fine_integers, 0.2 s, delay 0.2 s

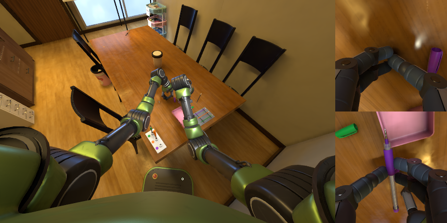R 616 -54 109, 15 13 -98, -46 89 5, 5, tips 0 -12 145, 12 10 146, -12 10 146. L 698 62 24, -2 4 -100, 2 -100 -4, 0, tips 0 4 144, 12 -6 146, -12 -6 145. Base. Camera 105 7 741, 54 5 -84, 9 -100 0
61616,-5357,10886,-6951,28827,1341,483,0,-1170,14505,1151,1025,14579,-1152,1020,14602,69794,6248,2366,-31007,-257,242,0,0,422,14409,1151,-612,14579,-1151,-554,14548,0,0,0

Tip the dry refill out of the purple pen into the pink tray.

53918,-6119,7703,-8802,27371,-3873,0,0,322,13845,1152,-157,14063,-1152,-333,14008,69812,6271,1461,-31013,-262,181,29,0,309,14362,1152,-609,14509,-1151,-486,14544,3,-5,-2
